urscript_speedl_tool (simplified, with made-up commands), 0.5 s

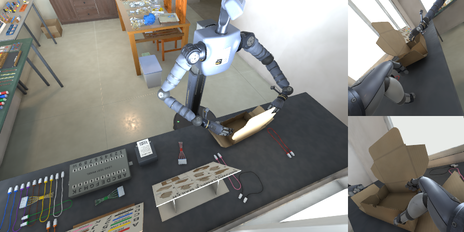R 399 941 621, 86 41 31, 45 -29 -84, 90, tips 15 -9 124, 21 95 126, 5 96 126, -8 96 121, -28 92 108. L 767 975 780, -30 91 -30, 64 42 64, 59, tips 15 -10 124, 24 -84 125, 6 -84 125, -10 -40 66, -21 -39 59. Base. Camera 1012, 2 80 60, 100 -2 0

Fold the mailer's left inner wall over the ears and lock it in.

right: speedl(in_tool([0.000, 0.000, 0.000, 0.00, 0.00, 0.00]), a=5)
right: rq_move(20)
right: set_thumb([0.000, 0.000, 0.000])
right: set_index([0.000, 0.000, 0.000])
right: set_middle([0.000, 0.000, 0.000])
right: set_ring([0.000, 0.000, 0.000])
right: set_little([0.000, 0.000, 0.000])
left: speedl(in_tool([0.028, -0.105, -0.009, 0.09, 0.01, 0.02]), a=5)
left: rq_move(97)
left: set_thumb([0.000, 0.000, 0.000])
left: set_index([0.000, 0.000, 0.000])
left: set_middle([0.000, 0.000, 0.000])
left: set_ring([0.000, 0.000, 0.000])
left: set_little([0.000, 0.000, 0.000])
set_base([0.000, 0.000, 0.000])
